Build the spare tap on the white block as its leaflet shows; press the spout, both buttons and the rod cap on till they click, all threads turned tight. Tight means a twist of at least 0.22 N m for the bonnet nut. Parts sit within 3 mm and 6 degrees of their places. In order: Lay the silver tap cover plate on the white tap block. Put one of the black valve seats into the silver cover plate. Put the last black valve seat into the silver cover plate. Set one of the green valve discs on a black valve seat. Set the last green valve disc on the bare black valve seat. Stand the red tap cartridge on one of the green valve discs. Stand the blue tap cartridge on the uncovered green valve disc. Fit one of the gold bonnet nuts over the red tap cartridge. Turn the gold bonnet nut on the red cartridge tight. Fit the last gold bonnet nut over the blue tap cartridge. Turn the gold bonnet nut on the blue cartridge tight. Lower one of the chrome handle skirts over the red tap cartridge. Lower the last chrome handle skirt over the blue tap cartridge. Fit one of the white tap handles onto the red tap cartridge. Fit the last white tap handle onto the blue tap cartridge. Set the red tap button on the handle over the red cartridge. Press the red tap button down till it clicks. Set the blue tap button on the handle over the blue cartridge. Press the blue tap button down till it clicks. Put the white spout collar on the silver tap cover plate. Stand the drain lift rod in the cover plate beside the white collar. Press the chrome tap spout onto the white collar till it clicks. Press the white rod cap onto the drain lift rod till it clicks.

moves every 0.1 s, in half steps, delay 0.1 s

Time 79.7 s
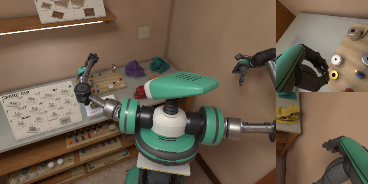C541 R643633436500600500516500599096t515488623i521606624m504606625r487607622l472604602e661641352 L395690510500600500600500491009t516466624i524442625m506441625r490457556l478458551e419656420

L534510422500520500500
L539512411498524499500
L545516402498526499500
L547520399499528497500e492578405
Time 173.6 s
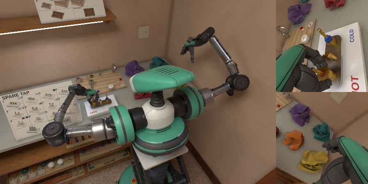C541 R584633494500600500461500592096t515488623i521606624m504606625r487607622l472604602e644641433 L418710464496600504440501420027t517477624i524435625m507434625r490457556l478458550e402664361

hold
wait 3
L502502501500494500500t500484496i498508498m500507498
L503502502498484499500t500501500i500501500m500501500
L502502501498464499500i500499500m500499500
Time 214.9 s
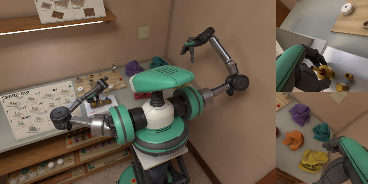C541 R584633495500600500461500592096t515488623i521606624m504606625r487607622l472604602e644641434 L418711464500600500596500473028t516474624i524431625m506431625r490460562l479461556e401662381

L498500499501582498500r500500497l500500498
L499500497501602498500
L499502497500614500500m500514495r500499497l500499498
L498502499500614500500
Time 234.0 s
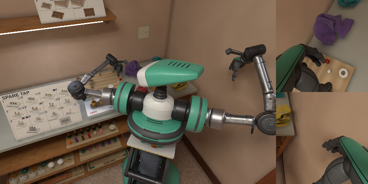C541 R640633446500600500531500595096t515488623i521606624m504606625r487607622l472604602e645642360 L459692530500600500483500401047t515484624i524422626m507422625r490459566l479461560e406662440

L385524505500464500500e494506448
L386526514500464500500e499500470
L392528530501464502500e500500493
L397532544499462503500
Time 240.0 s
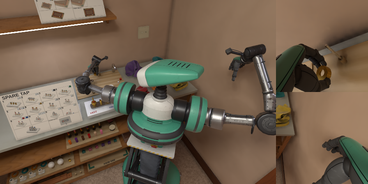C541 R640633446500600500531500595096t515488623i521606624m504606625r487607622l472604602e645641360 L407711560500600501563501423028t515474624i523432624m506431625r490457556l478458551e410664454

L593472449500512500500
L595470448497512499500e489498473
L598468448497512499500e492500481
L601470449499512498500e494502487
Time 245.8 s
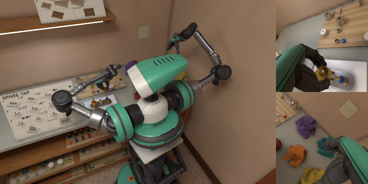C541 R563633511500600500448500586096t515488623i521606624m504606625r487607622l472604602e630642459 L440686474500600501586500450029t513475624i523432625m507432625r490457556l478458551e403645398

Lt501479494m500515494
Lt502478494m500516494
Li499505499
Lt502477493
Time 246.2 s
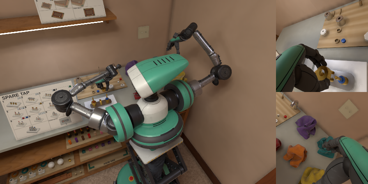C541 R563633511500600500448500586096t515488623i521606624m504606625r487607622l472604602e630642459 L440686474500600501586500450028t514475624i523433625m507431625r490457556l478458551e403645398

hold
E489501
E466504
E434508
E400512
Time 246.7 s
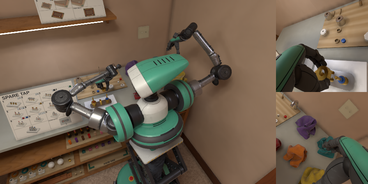C541 R563633511500600500448500586096t515488623i521606624m504606625r487607622l472604602e630642459 L440686474500600501586500450028t514475624i523432625m507431625r490457556l478458551e403645398

E371515
E350518
E339519
E338520
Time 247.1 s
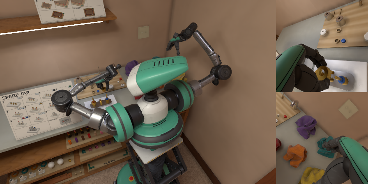C541 R563633511500600500448500586096t515488623i521606624m504606625r487607622l472604602e630642459 L440686474500600501586500450028t514475624i523432625m507431625r490457556l478458551e404645398

Lt503477493i499505498 E349518
E369516
E398512
E434508
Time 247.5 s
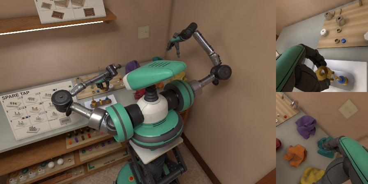C541 R563633511500600500448500586096t515488623i521606624m504606625r487607622l472604602e630642459 L440686474500600501586500450028t515475624i523432624m507431625r490457556l478458551e403645398

hold
hold
hold
hold
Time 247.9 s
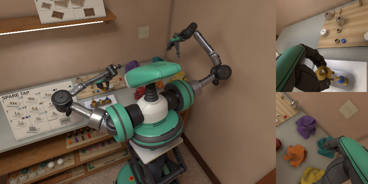C541 R563633511500600500448500586096t515488623i521606624m504606625r487607622l472604602e630642459 L440686474500600501586500450028t515475624i523432624m507431625r490457556l478458551e403645398

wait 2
L502500501500498500500
L504504502500496500500m498517493
L506510501500492500500t502476493i499506499
L508514502500490500500e509488513
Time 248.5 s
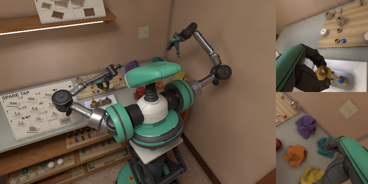C541 R563633511500600500448500586096t515488623i521606624m504606625r487607622l472604602e630642459 L440687474500600501587500451028t515475624i523432624m506432625r490457556l478458551e404645399

L508516502500488500500e509486513
L504516502500486500500e509488513
L502514501500488500500e505488507
L500510500e505488503
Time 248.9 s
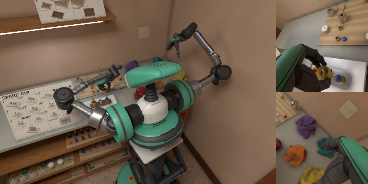C541 R563633511500600500448500586096t515488623i521606624m504606625r487607622l472604602e630642459 L441690474500600501591500459028t516474624i523432625m505432625r490457556l478458551e406642401

L500504500500498500500e503490499
Lt500476492i500507498
hold
hold
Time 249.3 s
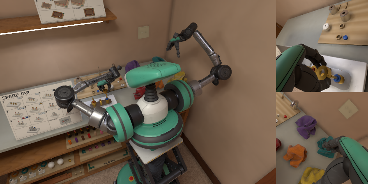C541 R563633511500600500448500586096t515488623i521606624m504606625r487607622l472604602e630642459 L441691474500600501592500461028t516474624i523432625m505432625r490457556l478458551e406641401

L503506499497500501500t499480494i499505499m500516493
L504516500496500503500t499482495i499504499m500515494
L504530502
L502540501497500501500
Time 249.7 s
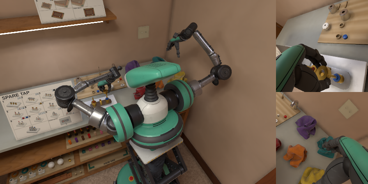C541 R563633511500600500448500586096t515488623i521606624m504606625r487607622l472604602e630642459 L442694475499600499592501461028t515475624i523432624m506432625r490457556l478458551e406642403

L500546500
L498544499
L500536500
L500530500
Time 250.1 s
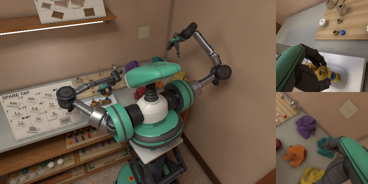C541 R563633511500600500448500586096t515488623i521606624m504606625r487607622l472604602e630642459 L442702475499600498592500461028t515475624i523432624m506432625r490457556l478458551e406645404

L500520500
L500512500
hold
hold
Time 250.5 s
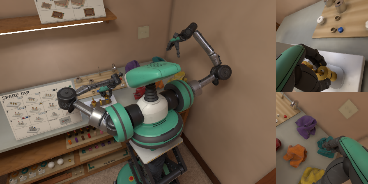C541 R563633511500600500448500586096t515488623i521606624m504606625r487607622l472604602e630642459 L442706475499600498592500461028t515475624i523432624m506432625r490457556l478458551e406647405

hold
L500502500
L500504500
L498512499
L498518499e500498500
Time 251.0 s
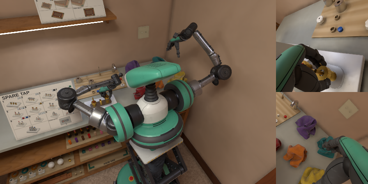C541 R563633511500600500448500586096t515488623i521606624m504606625r487607622l472604602e630642459 L442707475499600498592500461028t515475624i523432624m506432625r490457556l478458551e406648405

L500516500e503498504
L500508500t498481495
L500504500
L500502500
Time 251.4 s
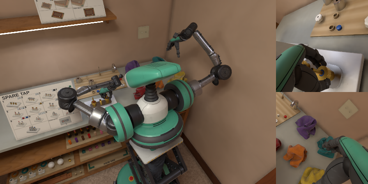C541 R563633511500600500448500586096t515488623i521606624m504606625r487607622l472604602e630642459 L442710475499600498592500461028t514475624i523432624m506432625r490457556l478458551e406648406

Lt500478493i499505499m500516493
Lt500475492i499506498m500517492
L500502500498502499500t501472491i499507498m500518492
L500502500498514499500
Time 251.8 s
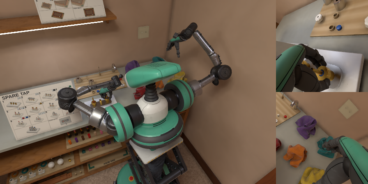C541 R563633511500600500448500586096t515488623i521606624m504606625r487607622l472604602e630642459 L442710475499600498592500461028t514475624i523433624m506432625r490457556l478458551e406648406

L501502498500530500500
L501502498501554498500
L501502498501576498500
L502502496500598500500e471516405
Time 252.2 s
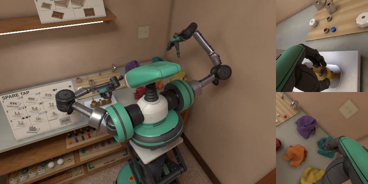C541 R563633511500600500448500586096t515488623i521606624m504606625r487607622l472604602e630642459 L442710475499600498579499438028t514475624i523433624m506432624r490457556l478458551e402650396

L500504496500610500500
L500504496500612500500
L500504496501608498500e489522419
L500504496501604498500
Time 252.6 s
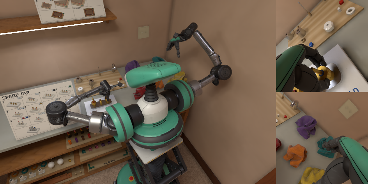C541 R563633511500600500448500586096t515488623i521606624m504606625r487607622l472604602e630642459 L442710474498600498526499403028t514475624i523433624m506432624r490457556l478458551e399653382

L499502497501600498500
L497502496501598498500
L497504496501596498500
L497502496501596498500
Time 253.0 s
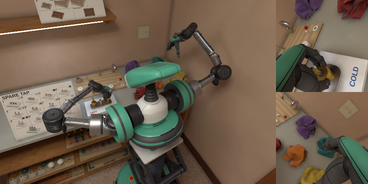C541 R563633511500600500448500586096t515488623i521606624m504606625r487607622l472604602e630642459 L442710473497600500451499413028t514475624i523433624m506432624r490457556l478458551e398657376

L496502496500602500500
L496504496500612500500
L495502497499620497500
L495502497499620497500
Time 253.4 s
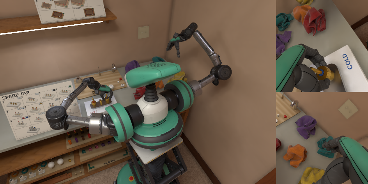C541 R563633511500600500448500586096t515488623i521606624m504606625r487607622l472604602e630642459 L442710473497600502409498458028t514474624i523433624m506431624r490457556l478458551e398659384

L495502497498616499500e526508596
L496502498500610500500e532492592
L496502498498596499500t503473491
L496502498497576501500
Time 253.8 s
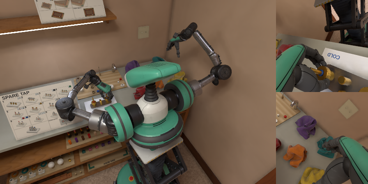C541 R563633511500600500448500586096t515488623i521606624m504606625r487607622l472604602e630641459 L441710473500600503407499536028t513475624i523433624m506431624r490457556l478458551e403661403

L497502496497548501500
L499500497500522500500e508494515
L499500497500506500500
hold
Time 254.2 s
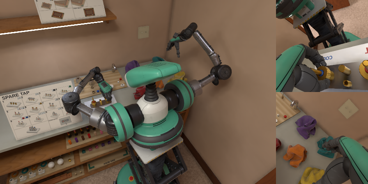C541 R563634512500600500448500586096t515488623i521606624m504606625r487607622l472604602e630642459 L441710473501600502426499568028t513475624i523433624m506432624r490457556l478458551e407660411

L501498498500500500500
hold
hold
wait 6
L499500497500492500500t502483495i500504499m500511496
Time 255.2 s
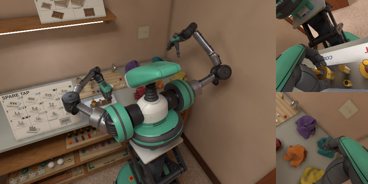C541 R563633511500600500448500586096t515488623i521606624m504606625r487607622l472604602e631642459 L441710473501600503427499568028t514475624i523433624m506432624r490457556l478458551e407660411

L499502497499482502500t500497500i500501500m500502500
L499500497499460502500t500501500i500499500m500499500
L500500500500438500500t501501500i500498500m500499500
L501500503500410500500t501501500i500497500m500498500e471498432
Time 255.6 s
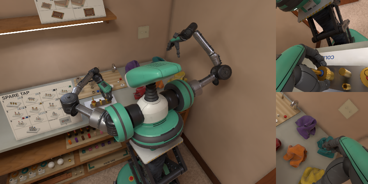C541 R563633511500600500448500586096t515488623i521606624m504606625r487607622l472604602e631642459 L441710473500600502412499547032t513477624i523432624m506429625r490457556l478458551e404661406

L502498505500390500500t501502500i500497500m500498500
L500496504500378500500t501506500i500493501m500495500r500502502l500501502
L501494503501376498500i500492501m500495500r500501503l500501503e479490400
L502496501501380498500t501504500i500491501r500502507l501503504
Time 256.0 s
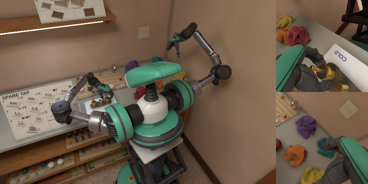C541 R563633511500600500448500586096t515488623i521606624m504606625r487607622l472604602e630642459 L441710474498600501402498480039t514480624i523426625m506426625r490458557l478459552e400660393

L502496501503386499500t501501500i501497500m500499500r500500505l501501505
L502498501503394499500i501502500m500501500r500501503e498484436
L502498501503402499500r500500502l500500503
L503498499501406498500r500500502
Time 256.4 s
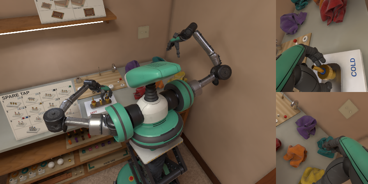C541 R563633511500600500448500586096t515488623i521606624m504606625r487607622l472604602e630642459 L441710474498600500444499417045t515483624i524422625m506424625r490459563l479460557e398657377

L502498501501406498500r500500502l500500502
L502500501500406500500r500500502
L502498501500400500500
L502498501502390501500r500501501
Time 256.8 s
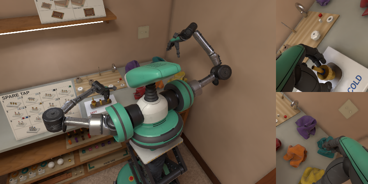C541 R563633511500600500448500586096t515488623i521606624m504606625r487607622l472604602e630642459 L442710474500600499515499401044t515483624i524424625m506424625r490459565l478460559e398654378

L499498502502384501500r500501501
L499498502502386501500e525476611
L500500500499396502500
L502500501499414502500
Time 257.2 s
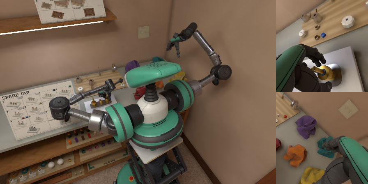C541 R563633511500600500448500586096t515488623i521606624m504606625r487607622l472604602e630641459 L441710474500600501579500439044t515483624i524424625m506424625r490460566l478460559e402650396

L503500499497436501500e525494566
L501498498497466501500
hold
hold
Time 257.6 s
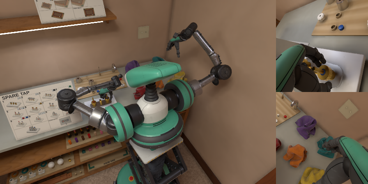C541 R563633511500600500448500586096t515488623i521606624m504606625r487607622l472604602e631642459 L442709474500600500594500465044t515483624i524424625m506424625r490460566l478460559e405649405

hold
Lt500495500i500504500m500504500
Li500505500m500505500
L500500500t500495500m500505500
Lt500495500i500505500m500505500
